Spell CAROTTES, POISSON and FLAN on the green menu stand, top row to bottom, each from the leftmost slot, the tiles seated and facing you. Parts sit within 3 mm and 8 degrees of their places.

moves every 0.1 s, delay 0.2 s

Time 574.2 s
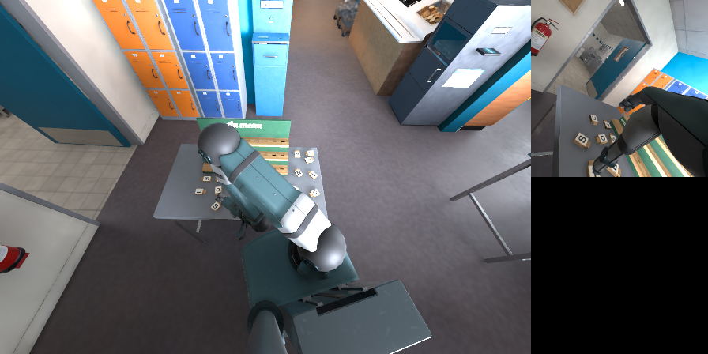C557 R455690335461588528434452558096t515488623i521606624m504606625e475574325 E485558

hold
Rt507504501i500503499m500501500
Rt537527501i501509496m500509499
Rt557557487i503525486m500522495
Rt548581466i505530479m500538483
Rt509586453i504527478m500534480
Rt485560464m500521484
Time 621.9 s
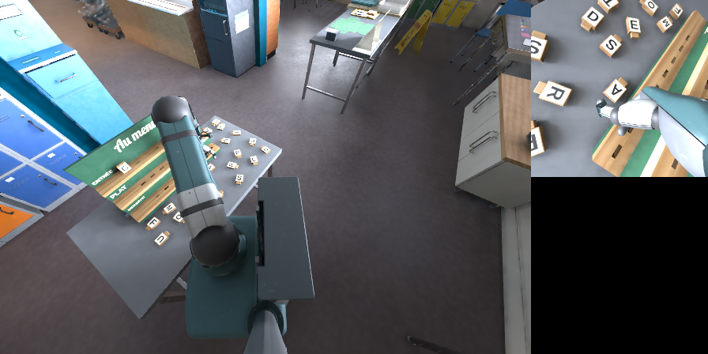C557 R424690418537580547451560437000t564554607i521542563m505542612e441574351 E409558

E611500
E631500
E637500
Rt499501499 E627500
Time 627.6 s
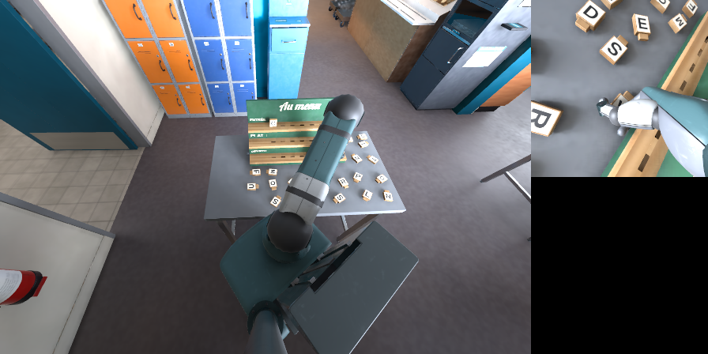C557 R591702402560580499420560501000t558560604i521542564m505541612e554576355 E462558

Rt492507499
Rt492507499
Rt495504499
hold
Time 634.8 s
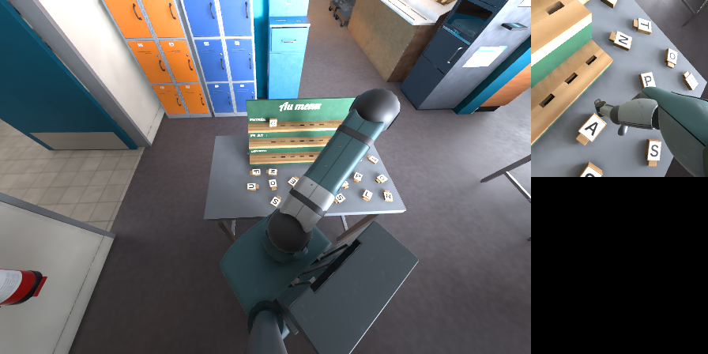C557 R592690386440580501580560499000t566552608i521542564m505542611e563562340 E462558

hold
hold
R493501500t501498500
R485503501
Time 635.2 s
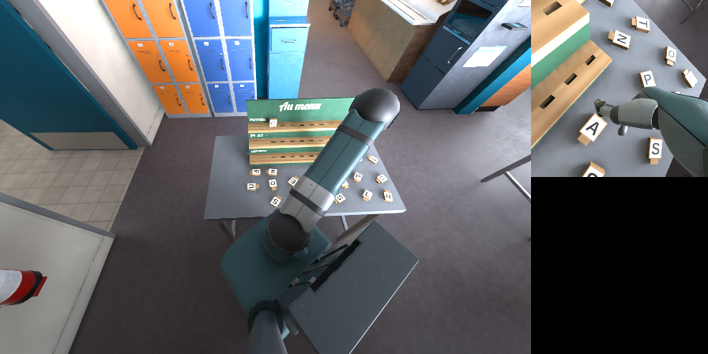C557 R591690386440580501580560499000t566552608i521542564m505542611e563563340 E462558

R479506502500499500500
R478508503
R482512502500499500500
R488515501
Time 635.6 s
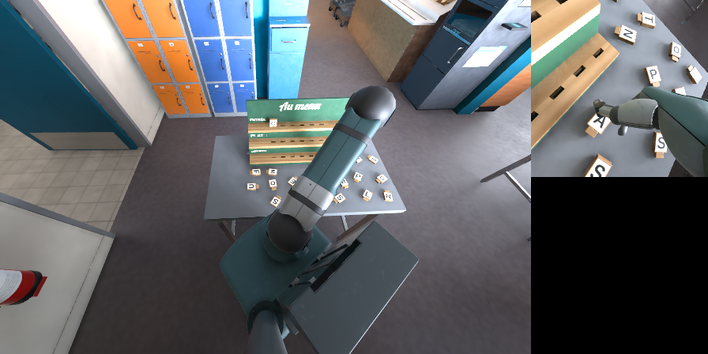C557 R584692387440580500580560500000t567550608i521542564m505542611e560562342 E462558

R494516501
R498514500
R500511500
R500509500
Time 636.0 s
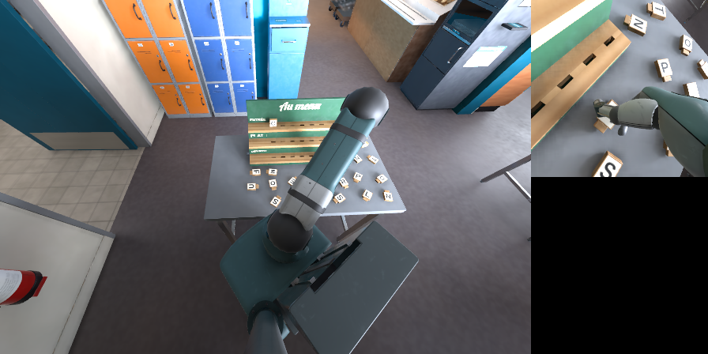C557 R581699387440580500580560500000t567550608i521542564m505542611e560566345 E462558

R500506501
R500504502500499500500
R500503503
hold
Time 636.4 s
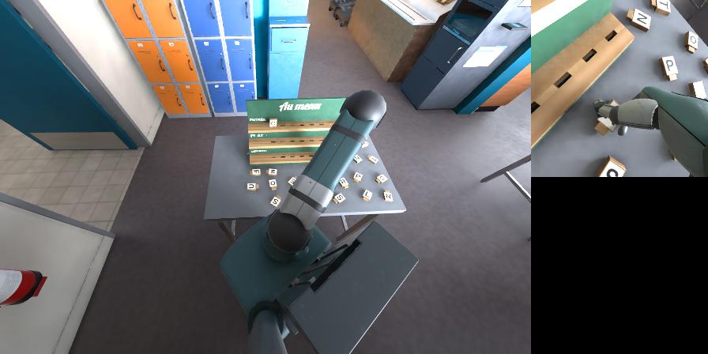C557 R581702388440580499580560501000t567550608i521542564m505542611e561568346 E462558

R500502501
hold
hold
R499501500
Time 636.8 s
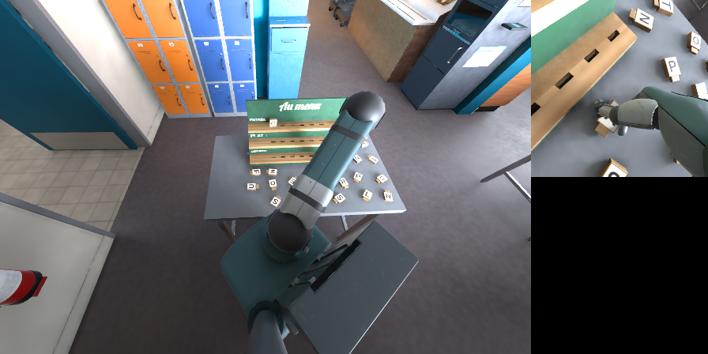C557 R581702388440580499580560501000t567550608i521542564m505541611e561569346 E462558

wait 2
Rt491507501
hold
Rt491508501
Rt492508500
Rt492508500
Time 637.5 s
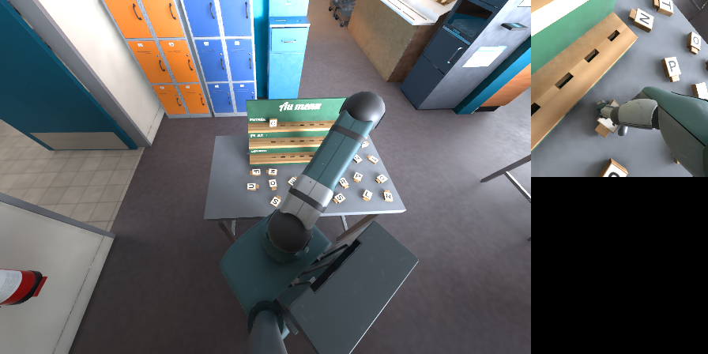C557 R581702388440580499580560501000t560555609i521542564m505541611e561569346 E462558

Rt492508499
Rt492508499
Rt494506499
hold
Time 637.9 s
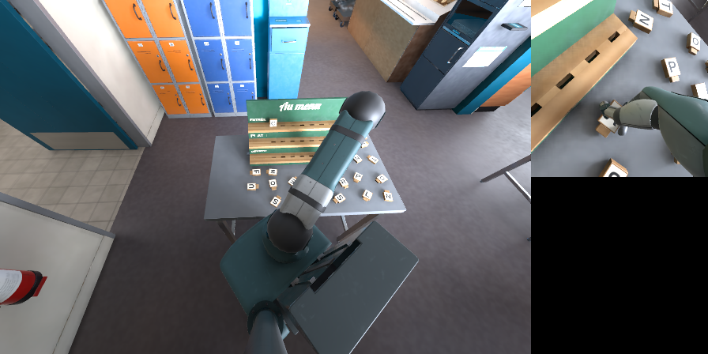C557 R581702389440580500580560501000t557558611i521542564m505542611e561568346 E462558

Rm500499500
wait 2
Rt495504500
R500501499
R500499499
R499495500
R500491500
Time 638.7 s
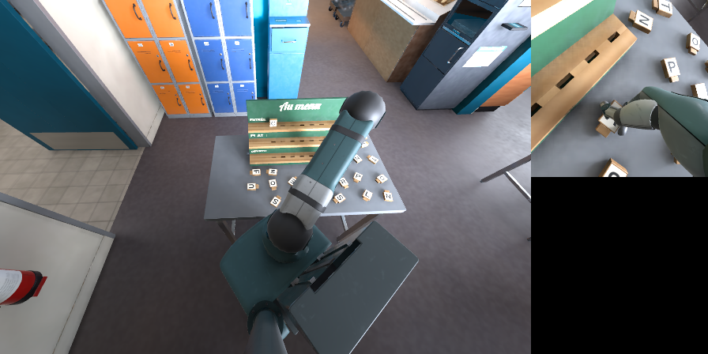C557 R581702388440580499580560501000t556558611i521542564m505542612e561568346 E462558

R500488500
R500487500
R500489500
R500494500
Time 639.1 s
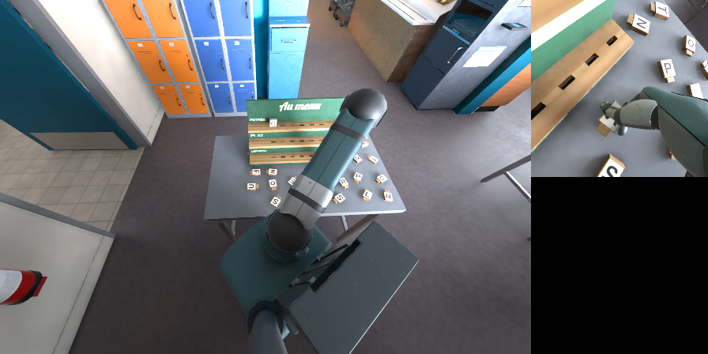C557 R581697389440580499580560501000t556559611i521542564m505542612e559565345 E462558

hold
hold
hold
Rt492503500m500505504
hold
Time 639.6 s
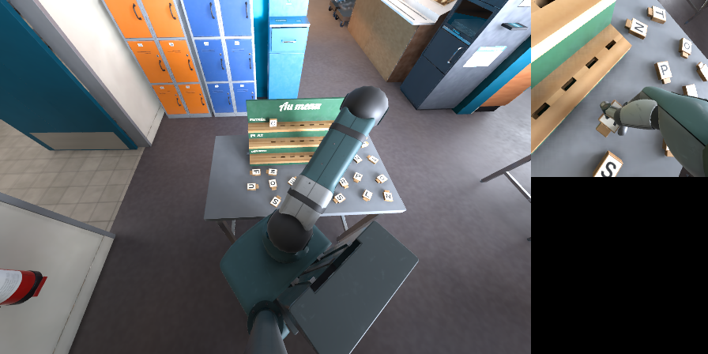C557 R581696388440580499580560501000t556559611i521542564m505542612e559564344 E462558

Rt492504499m500505503
Rt492505499m500504503
Rm500502502
Rt494503500m500498500
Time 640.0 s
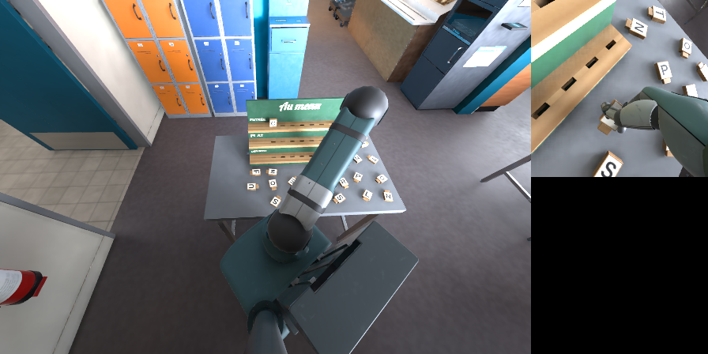C557 R581696388440580499580560501000t554560610i521542564m505549617e559564344 E462558

hold
hold
hold
R497491502501498499500
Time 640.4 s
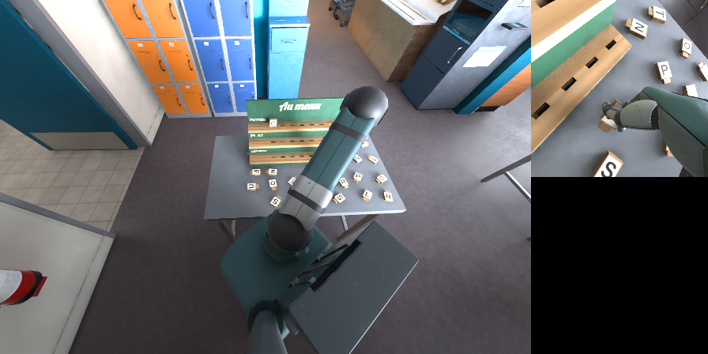C557 R581696388440580499580560501000t553560610i521542564m504550619e559564344 E462558

R494482505503496498500
R487474511507491495500
R481471517511486492500
R475469522514481489500
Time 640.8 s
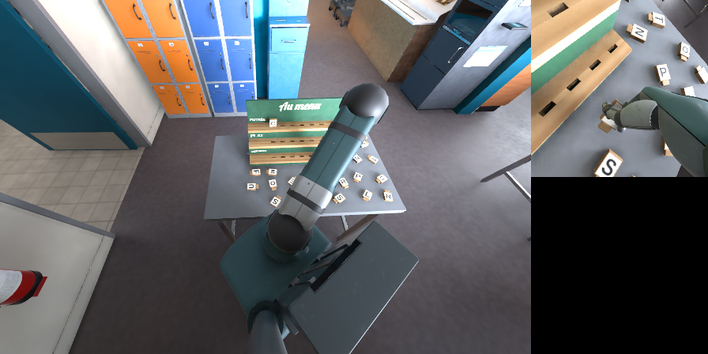C557 R579691390442581499581558506000t553560610i521542564m504550619e555559342 E462558

R470469524516479488500
R467470525517478487500
R467472526517478486500
R466473526517478486500
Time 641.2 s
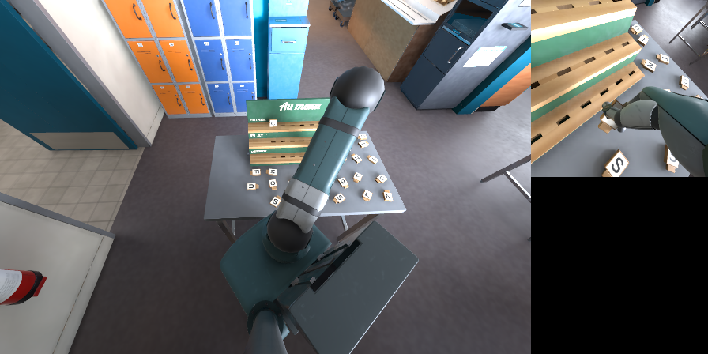C557 R569678399455589502583540539000t553560610i521542564m504550619e544548338 E462558

R465473526517479486500
R463473525518480485500
R463474525518480485500
R463476525518480485500
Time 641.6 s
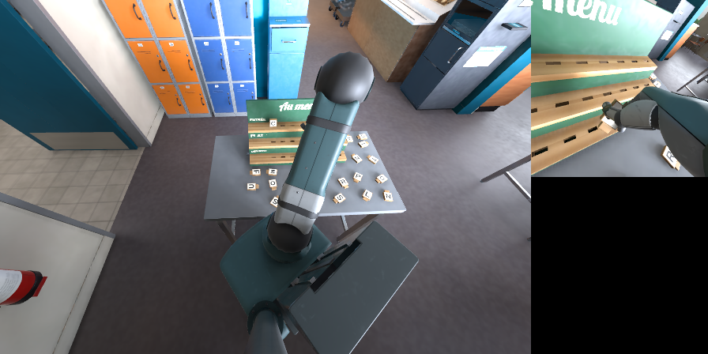C557 R557667410473595514571510570000t553560610i521542564m504550619e534542334 E462558

R463476525519481484500
R463477525520482484500
R463479525520483484500
R465484527519485485500
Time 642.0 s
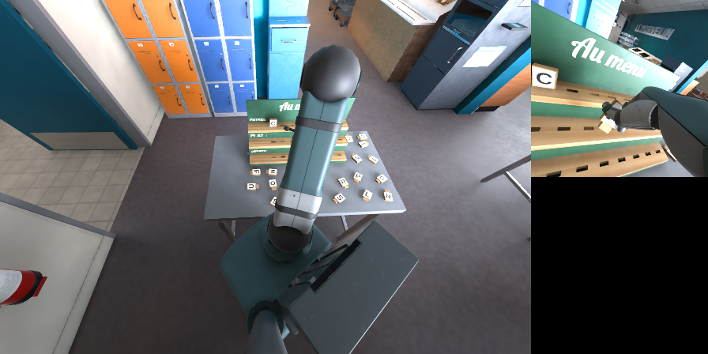C557 R543657421489594534546475585000t553560610i521542564m504550619e527540333 E462558

R469490527517487486500
R477499524513491490500
R485505520508495495500
R492505512504498498500
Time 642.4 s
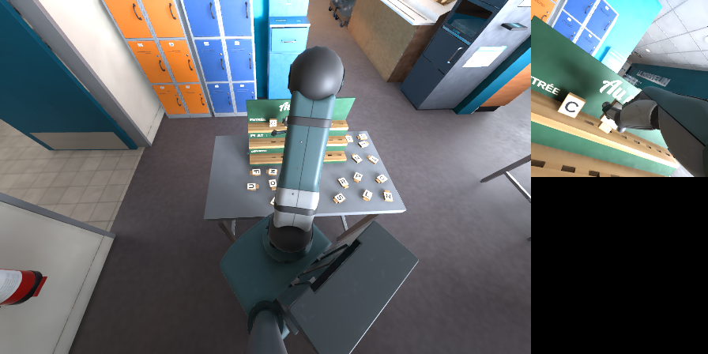C557 R530650434500583556519445581000t553560610i521542564m504550618e523544340 E462558

R497502504
hold
hold
hold
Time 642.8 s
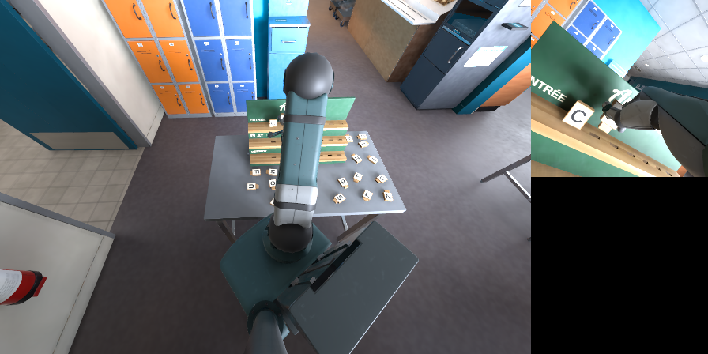C557 R528651437500581559516441579000t553560610i521542564m504550618e522547343 E462558

R500502503494501503500
R500504505487502506500
R499505508484502507500
R498506510485501505500
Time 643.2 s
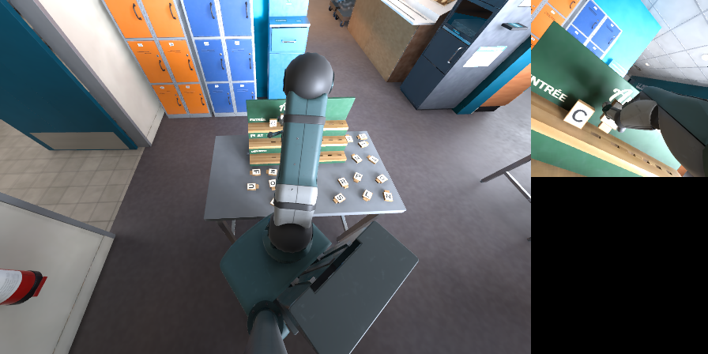C557 R528652437499584555518446582000t553560610i521542564m504550618e522546342 E462558

R499507510489501503500
R502508509493501501500
R503507507
R503506506
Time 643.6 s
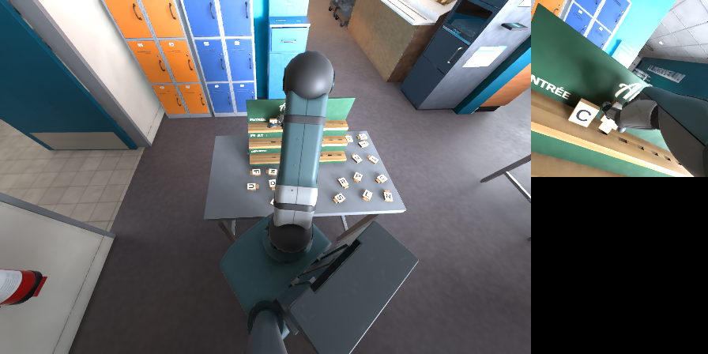C557 R527656441494592538523464590000t553560610i521542564m504550618e522547343 E462558

R503504505
R503503504
R502503503
R502503503
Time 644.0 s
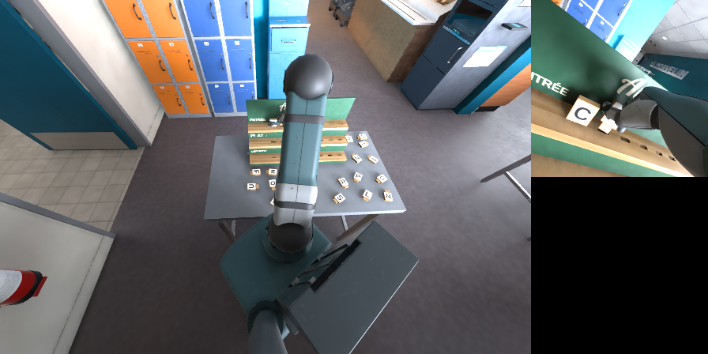C557 R528658443494593537523465591000t553560610i521542564m504550618e523549345 E462558

R501502502
R501502501
R501502500504500499500
R501502498508500498500
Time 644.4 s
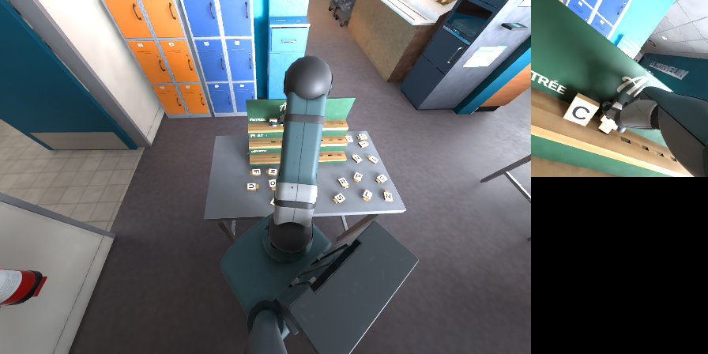C557 R529659444494593537523465591000t553560610i521542564m504550618e523550346 E462558

R500503496512499497500
R500504496513499496500
R499503497509499497500
hold
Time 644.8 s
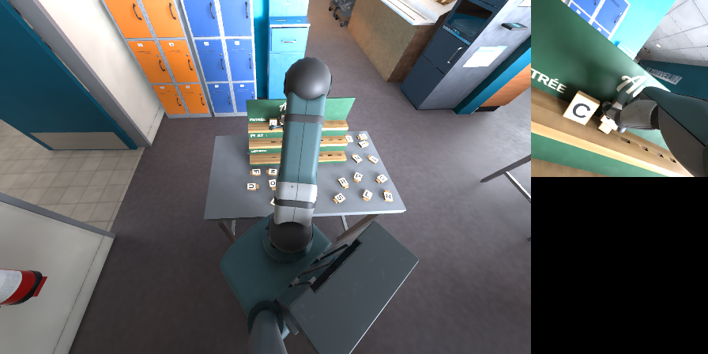C557 R529660444497588548521454586000t553560610i521542564m504549618e523552349 E462558

hold
hold
R500502499505499498500
R499504497510498495500
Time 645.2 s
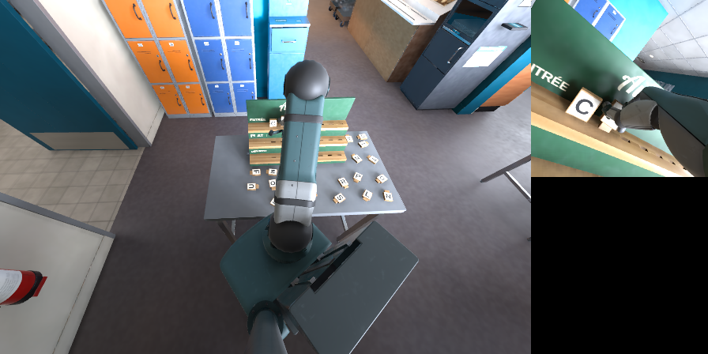C557 R529660443498585553520449584000t553560610i521542564m504549618e523553349 E462558

R498505495511498494500
R498506496509498495500
R499505497506499496500
R500505498504499497500
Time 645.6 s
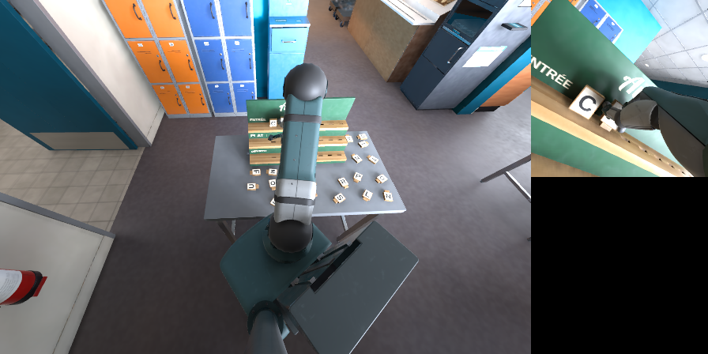C557 R529661442502578562514438577000t553560610i521542564m504549618e524557353 E462558

hold
hold
R500500500
hold
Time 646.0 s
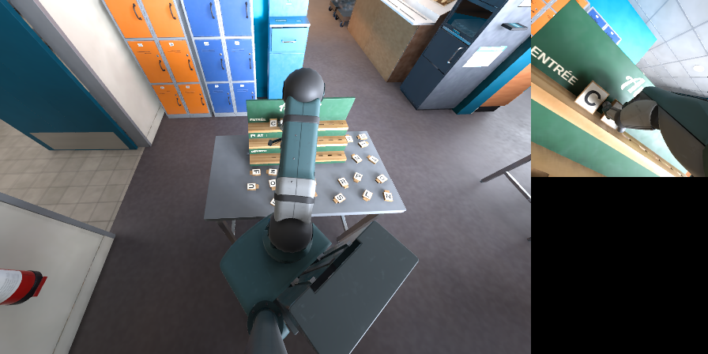C557 R529663442504575566512434574000t553560610i521542564m504550618e524559355 E462558

Rt506491503m501498500
Rt505490504m501497500
Rt503489505
Rt502489504
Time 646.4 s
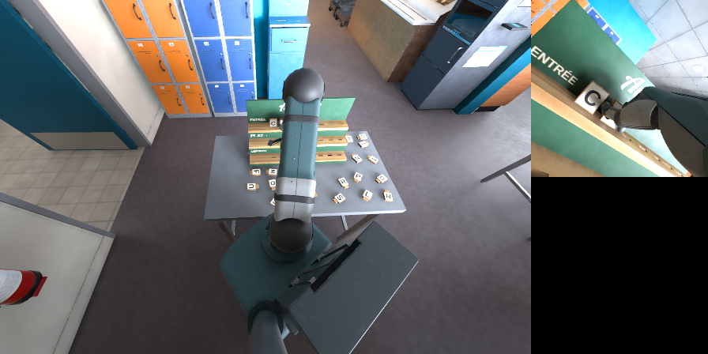C557 R529663442504575566512434574000t557554612i521542564m505548619e524559355 E462558

Rt502489504m500499501
Rt503489503m500500501
Rt504490501m500502502
Rt505493500m500505503
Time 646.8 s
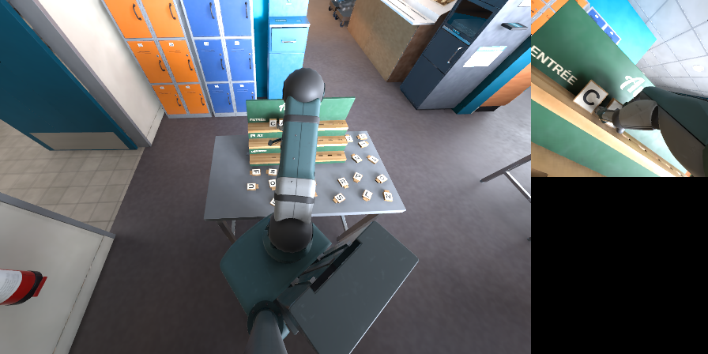C557 R529663442504575566512434574000t557544617i521542564m505547620e524559355 E462558

Rt505496499m500505503
Rt504496499m499503502
Rm499500500
Rt503496500
